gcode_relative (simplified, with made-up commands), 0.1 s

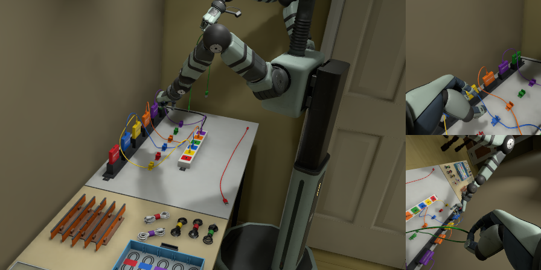R 459 24 489, 34 4 -94, -14 99 0, 0, tips 15 33 91, 16 44 92, 6 38 53, -9 36 47. L 474 253 220, 6 -45 -89, -99 -14 1, 13, tips 12 -21 104, 13 -57 105, 6 -37 62, -8 -34 55. Base. Camera -412 1603 945, 41 -79 -46, -86 -51 10

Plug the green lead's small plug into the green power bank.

T2 G91 G1 X0.0 Y0.0 Z0.0 A0.0 B0.0 C0.0 S13.9
